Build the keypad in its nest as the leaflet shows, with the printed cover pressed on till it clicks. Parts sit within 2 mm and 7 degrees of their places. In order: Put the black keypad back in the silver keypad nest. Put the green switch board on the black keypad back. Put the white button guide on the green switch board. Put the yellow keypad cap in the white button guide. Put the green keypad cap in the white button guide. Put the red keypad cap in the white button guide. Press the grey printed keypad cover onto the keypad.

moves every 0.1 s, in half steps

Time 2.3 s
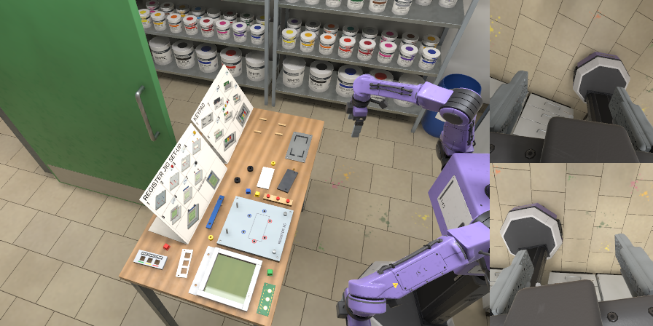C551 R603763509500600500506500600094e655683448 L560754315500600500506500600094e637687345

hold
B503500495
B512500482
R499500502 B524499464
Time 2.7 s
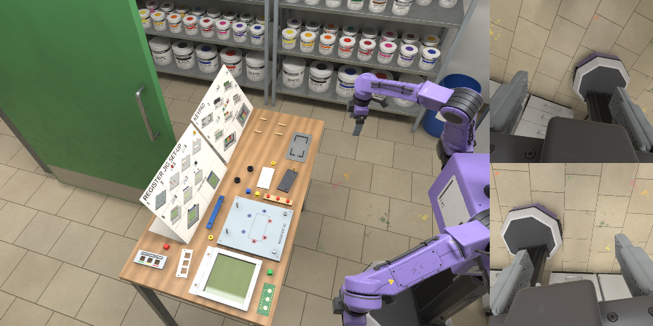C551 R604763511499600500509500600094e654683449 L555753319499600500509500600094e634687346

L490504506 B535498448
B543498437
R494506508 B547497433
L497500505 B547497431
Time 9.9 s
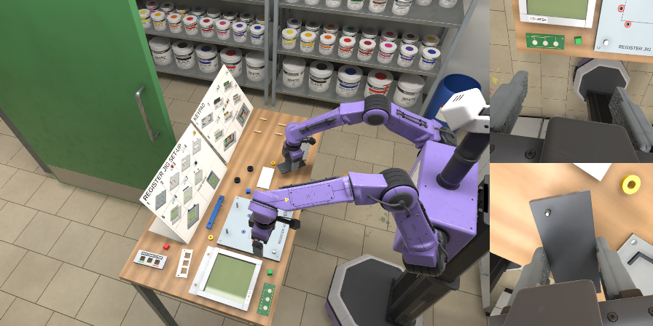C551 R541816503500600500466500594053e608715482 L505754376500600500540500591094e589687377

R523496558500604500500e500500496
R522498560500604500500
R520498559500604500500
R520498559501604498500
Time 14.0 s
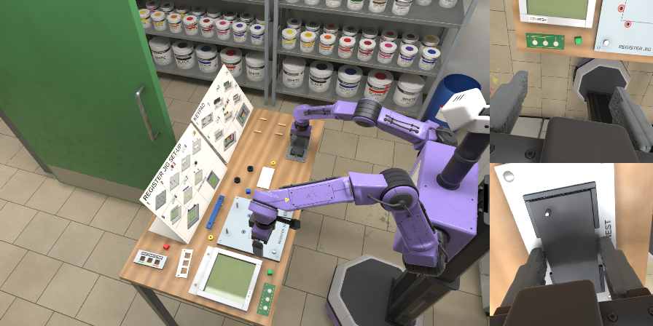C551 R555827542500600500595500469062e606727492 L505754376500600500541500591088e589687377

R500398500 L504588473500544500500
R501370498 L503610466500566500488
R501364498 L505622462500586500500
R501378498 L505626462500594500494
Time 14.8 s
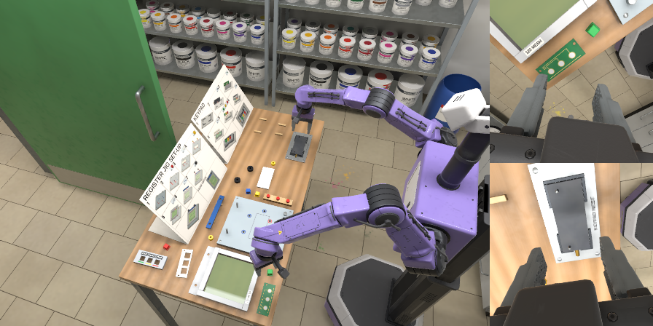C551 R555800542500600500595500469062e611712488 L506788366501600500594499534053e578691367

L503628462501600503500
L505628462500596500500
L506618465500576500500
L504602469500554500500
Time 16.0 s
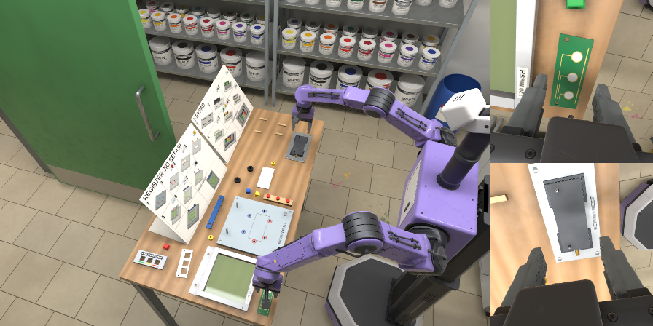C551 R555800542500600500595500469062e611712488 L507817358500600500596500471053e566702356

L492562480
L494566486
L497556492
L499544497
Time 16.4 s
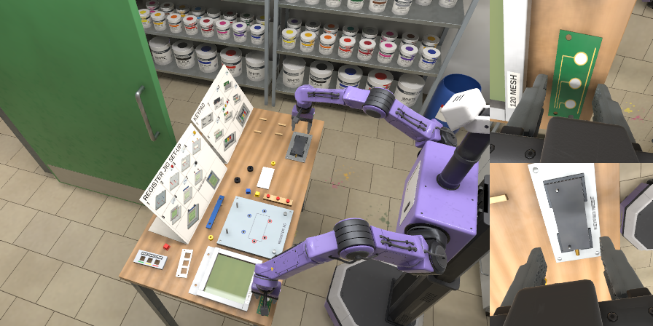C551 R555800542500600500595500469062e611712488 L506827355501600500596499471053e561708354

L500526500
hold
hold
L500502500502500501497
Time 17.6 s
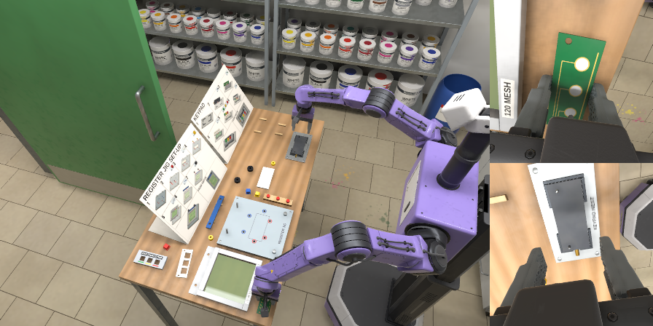C551 R555800542500600500595500469062e611712488 L506830355500600500596500471044e560710354

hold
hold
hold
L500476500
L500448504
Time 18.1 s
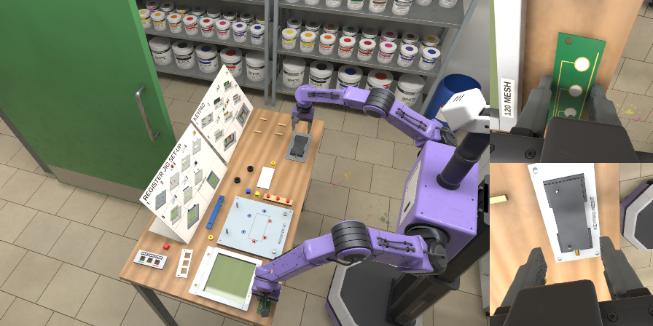C551 R555800542500600500595500469062e611712488 L506829355500600500596500471043e560710354

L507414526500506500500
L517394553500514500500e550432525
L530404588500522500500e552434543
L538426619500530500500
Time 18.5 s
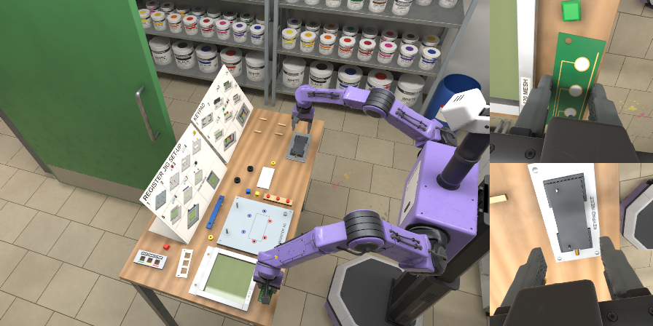C551 R555799542500600500595500469062e611712488 L509814363499600500593501464044e567701357

L543458639501532498500
L544478646501532498500
L541492634501526498500
L536496613500520500500
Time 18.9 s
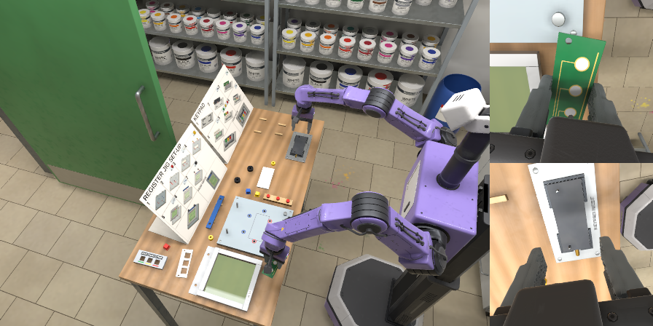C551 R555800542500600500595500469062e611712488 L515810384500600500587500450043e572696366

L527500576
hold
hold
hold
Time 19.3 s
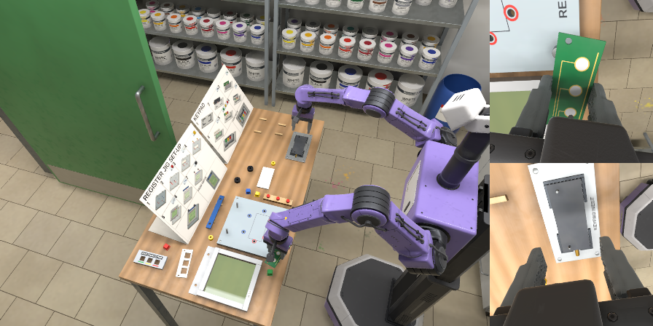C551 R555800542500600500595500469062e611712488 L518810392500600500585500447043e573696371

hold
hold
B501500499
B505500492
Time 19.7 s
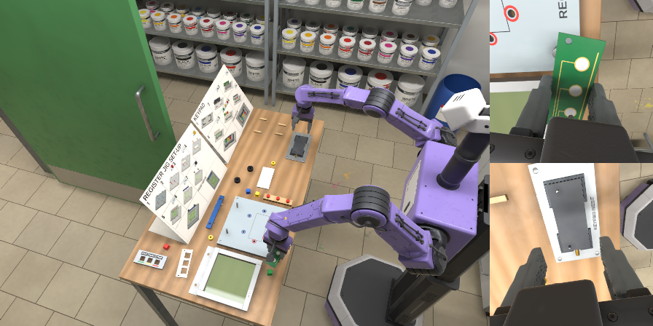C551 R555799542500600500595500469062e611712488 L518810392500600500585500447043e573696371

B514500479
R498502504 L498500504 B524499462
R498506508 L496502509499502497500 B533498448
B541498437
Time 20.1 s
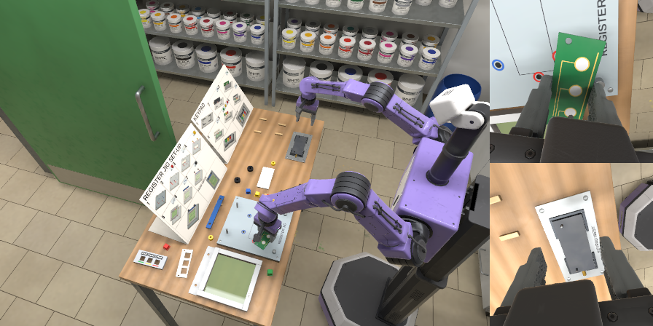C551 R563799558500600500591500458062e612712497 L507810414500600500578500437043e562696384

B546497431
L500500504 B548497426
R504498502 B548497425
R504498500 B547497429
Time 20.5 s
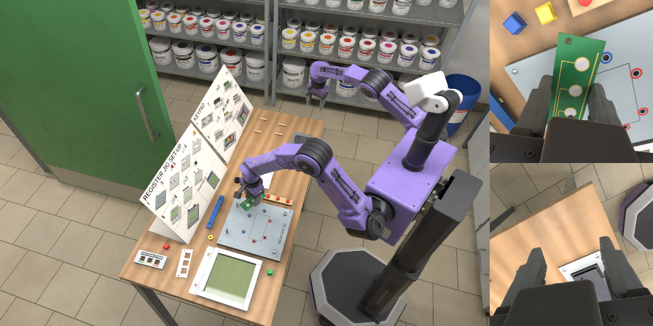C551 R579800586500600500580500440062e614712515 L495810457501600500562500422043e543696415

B542497434
B535498445
R502498496 L502498496 B527499460
R501494494 B518499475
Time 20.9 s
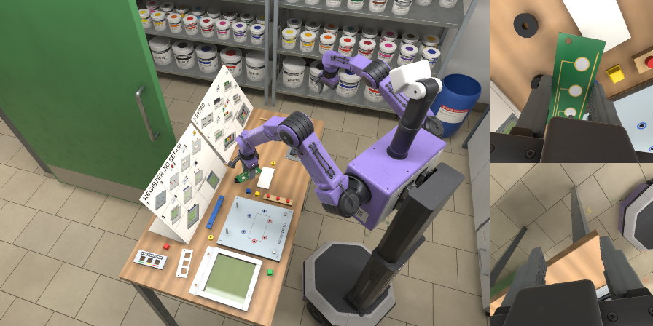C551 R594800604500600499570500429062e619712529 L492811488501600499550499414043e532696442

R497494492
L500498491502498501500
R498496495
L500498496
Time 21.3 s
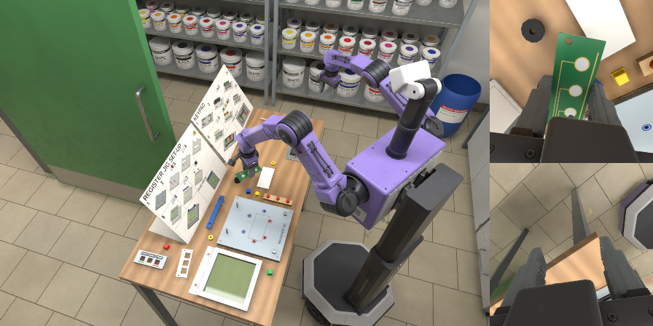C551 R595799604500600500570500428062e620712531 L492810489500600500550500413043e531696445

hold
hold
hold
hold
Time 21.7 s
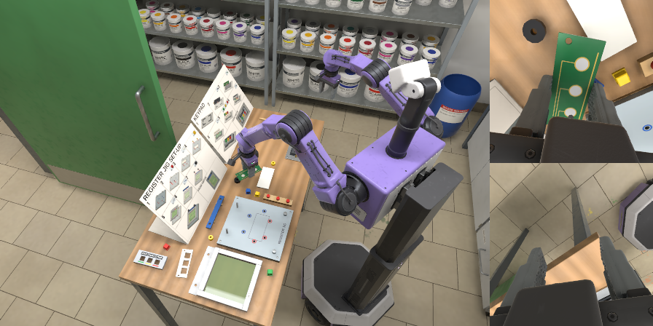C551 R595800604500600500570500428062e620712531 L492810489500600500550500413043e531696444

L504500500
L524502519500498500500
L549504542500492500500
L578508567500482500500
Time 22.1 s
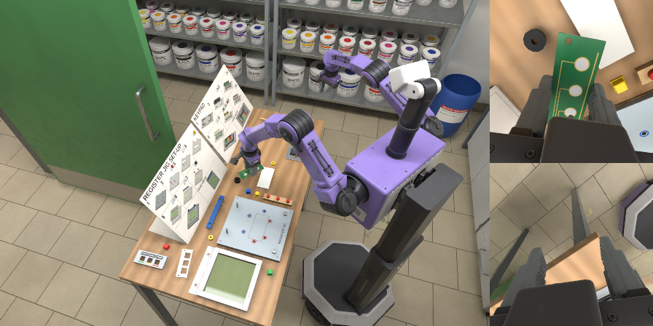C551 R595799604500600500570500428062e620712531 L495811492500600500552500415043e532696446

L603510586500470500500
L620510597500460500500
L626512602500454500500
L628512603500452500500
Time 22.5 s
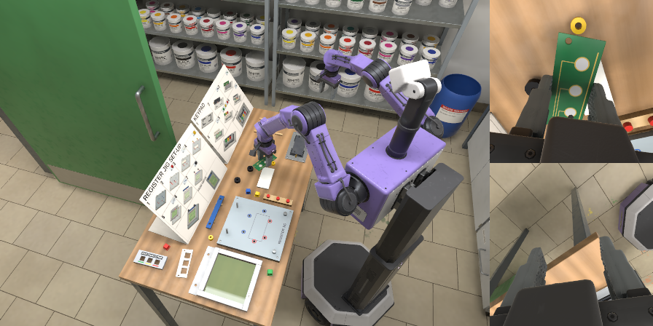C551 R595800604500600500570500428062e620712531 L513812507500600500568500427043e543697456

L628514603501452498500e559526551
L628514603501452498500e537530543
L628514603503450499500e520534537
L628514603502450501500e514540540
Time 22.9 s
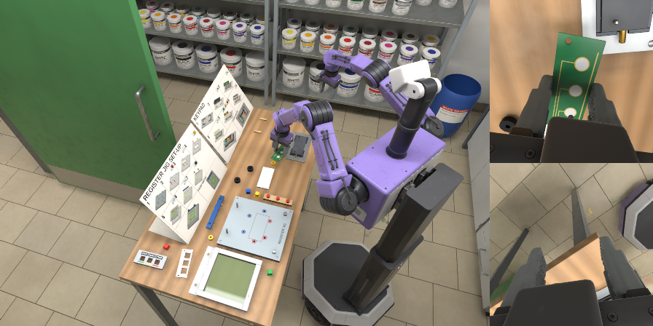C551 R595800604500600500570500428062e620712531 L532814522500600500585500447043e551702463

L625514604502452501500e510550543
L619518598502458501500e508558544
L608524589503468499500e503564544
L581534566503478499500e495562538
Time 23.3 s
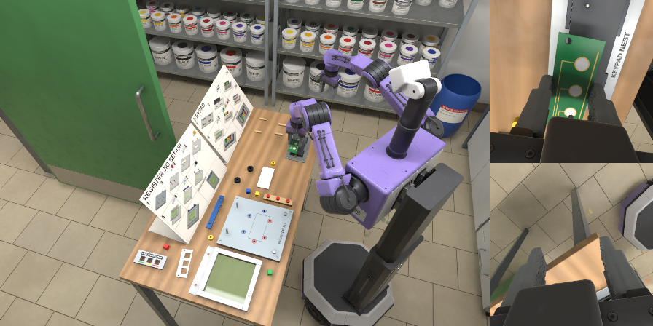C551 R595800604500600500570500428062e620712531 L550818537499600500594501466043e553710470

L552540543e489554528
L525532521
hold
hold
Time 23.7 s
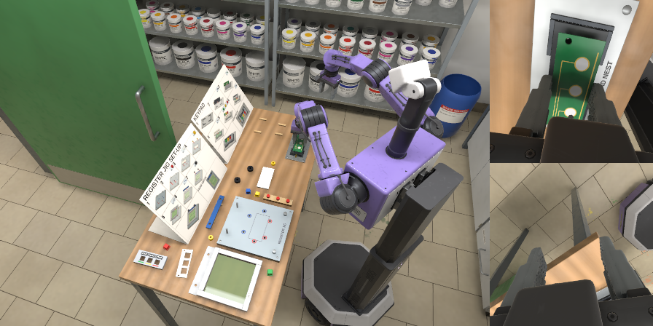C551 R595800604500600500570500428062e620712531 L555822541500600500595500469043e552717474

hold
hold
hold
L499502502
L497504501498502499500e487510503
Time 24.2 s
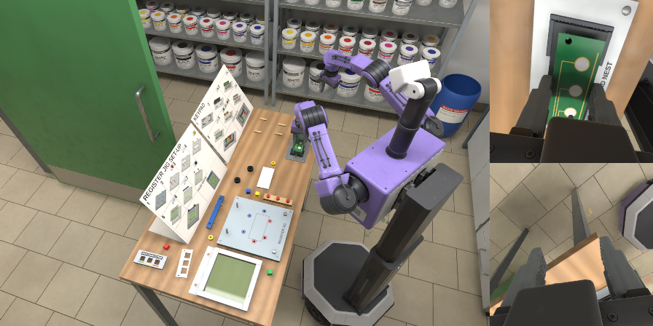C551 R595800604500600500570500428062e620712531 L555822541500600501595501469043e552717474

L499508502e483514503
L499510502e479514501
L500510500500500500500e484512501
L500510500e484512501
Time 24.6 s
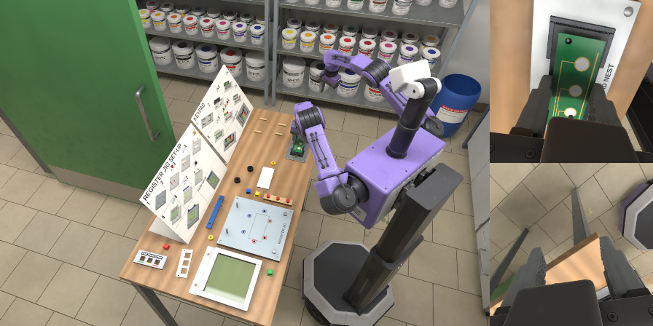C551 R595800604500600500570500428062e620712531 L555824542500600500595500468043e549719474

L500512500e485512499
L498512499e487512500
Le491508500
hold
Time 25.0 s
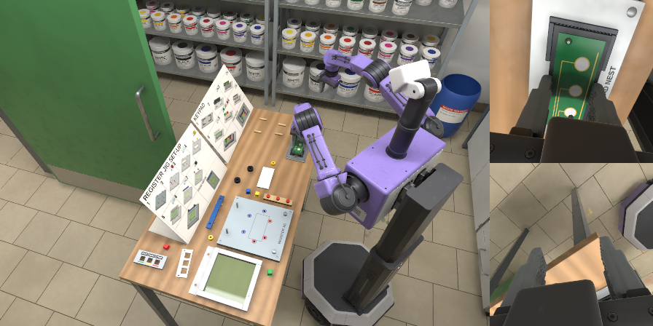C551 R595800604500600500570500428062e620712531 L555825541500600500595500468043e547721474

hold
hold
L501500498500500500510
L500500500500500500503
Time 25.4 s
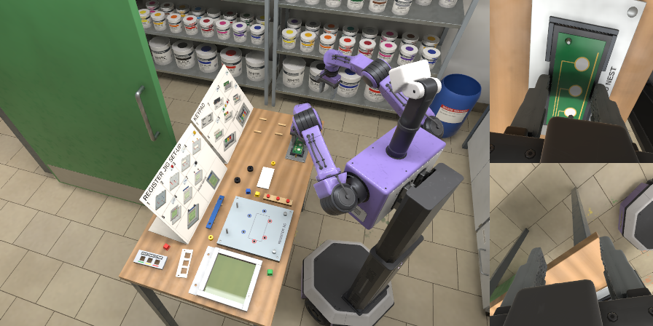C551 R595800604500600500570500428062e620712531 L555826541500600500595500468053e547721474

hold
L500500500500500500503
L500500500500500500506
hold
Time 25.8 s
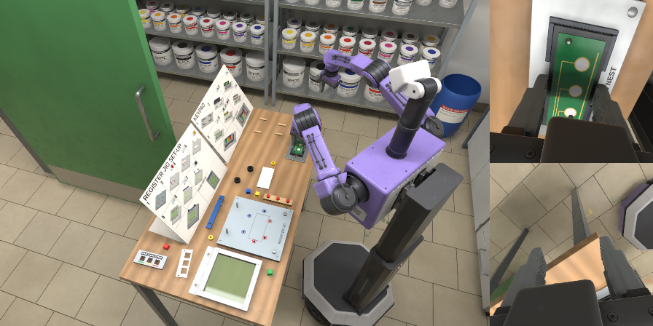C551 R595800604500600500570500428062e620712531 L555826541500600500595500468052e547721474

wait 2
L499468497
L492438489
L467416462
L440416428
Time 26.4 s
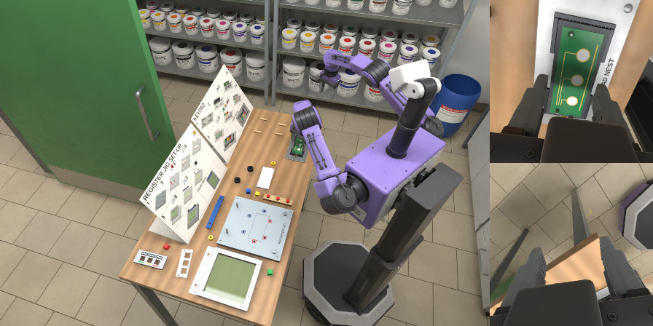C551 R595800604500600500570500428062e620712531 L554819540500600500595500469052e546716471

L412438397500498500500
L395460377498496499500
L388482369e429442403
L386492364498494499500e429454400
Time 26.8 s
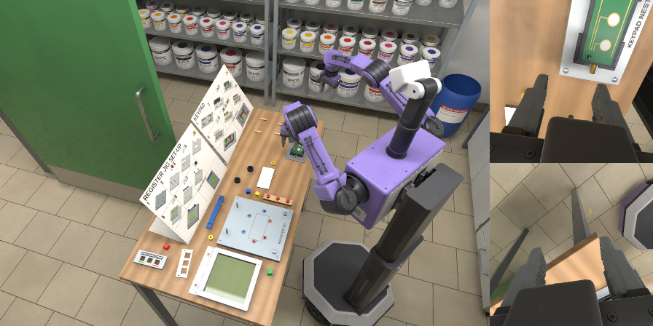C551 R595799604500600500570500428062e620712531 L539811524500600501595500470052e537703458

L387498362
L388500360498494499503
L389502359498494499500
L389502359497494501500
